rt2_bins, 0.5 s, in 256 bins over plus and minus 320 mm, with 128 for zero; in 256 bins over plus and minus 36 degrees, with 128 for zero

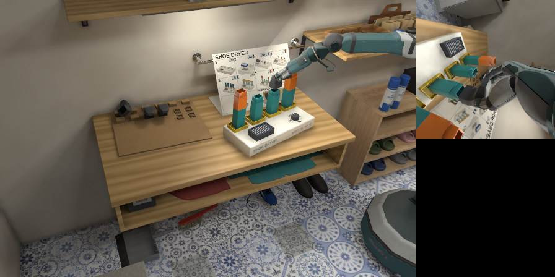R 792 -423 1070, 13 -64 -75, 98 22 -1, 39, tips 15 19 125, 24 73 125, 7 74 125. Base. Camera 1575 669 1751, -29 -73 -62, -93 36 1

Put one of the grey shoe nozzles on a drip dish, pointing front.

0 129 128 125 128 130 129 192 128 128 128 128 128 128 128 128 128 128 128 128
